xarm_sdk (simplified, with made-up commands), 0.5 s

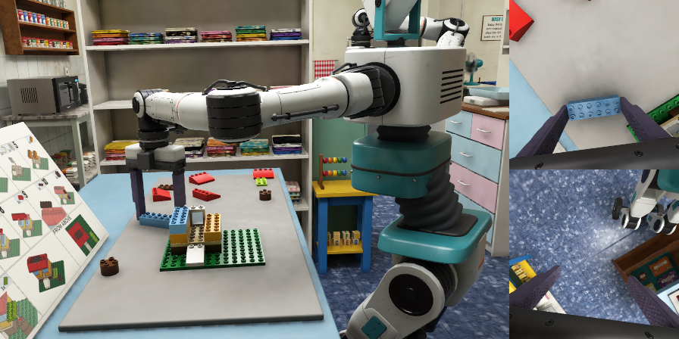R 341 -377 1080, 0 0 -100, 0 100 0, 128. L 418 479 873, 0 0 -100, -96 -28 0, 95. Base. Camera -353 1082 1222, 61 -75 -25, -78 -62 -3
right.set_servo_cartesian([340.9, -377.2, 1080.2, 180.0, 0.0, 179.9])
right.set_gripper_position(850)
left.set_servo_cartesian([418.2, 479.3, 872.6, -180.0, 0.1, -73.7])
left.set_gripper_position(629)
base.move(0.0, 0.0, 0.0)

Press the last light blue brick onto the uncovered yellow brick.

right.set_servo_cartesian([340.8, -377.2, 1080.3, 180.0, 0.0, 179.9])
left.set_servo_cartesian([416.0, 479.7, 908.6, -180.0, 0.1, -74.2])
left.set_gripper_position(564)
